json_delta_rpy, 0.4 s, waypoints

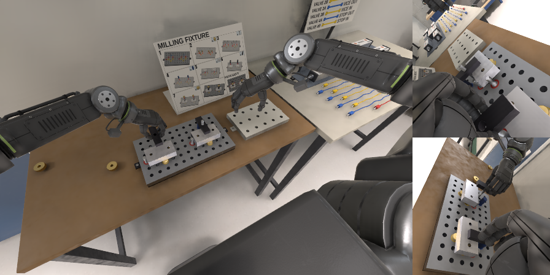R 431 -342 196, 0 0 -100, 42 91 0, 63, tips 13 2 104, 18 77 105, 3 77 105, -11 77 102, -24 79 90. L 530 -51 113, 0 0 -100, 6 100 0, 20, tips 13 -22 104, 18 -55 105, 3 -54 105, -10 -53 103, -23 -52 91. Base. Camera 121 -36 584, 54 -28 -79, -45 -89 0

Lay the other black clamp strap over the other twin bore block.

{"right": {"position": {"x": 0.0, "y": -0.5, "z": -0.1}, "thumb": {"thumb_x": -0.6, "thumb_y": 0.6, "thumb_z": 0.1}, "index": {"index_x": 0.0, "index_y": 0.8, "index_z": 0.0}, "ring": {"ring_x": 0.0, "ring_y": 0.1, "ring_z": 0.0}}, "left": {"position": {"x": 0.7, "y": -0.5, "z": -8.8}, "rotation": {"roll": 0.0, "pitch": -0.1, "yaw": -0.5}, "grip": 0.07, "thumb": {"thumb_x": -1.5, "thumb_y": -18.9, "thumb_z": -6.0}, "index": {"index_x": -0.5, "index_y": 10.0, "index_z": -2.9}, "middle": {"middle_x": 0.2, "middle_y": 5.2, "middle_z": -2.0}, "ring": {"ring_x": 0.4, "ring_y": 3.9, "ring_z": -1.2}, "little": {"little_x": 0.0, "little_y": 0.1, "little_z": 0.0}}, "base": {"forward": 0.1, "left": 0.0, "turn_left": 0.0}}
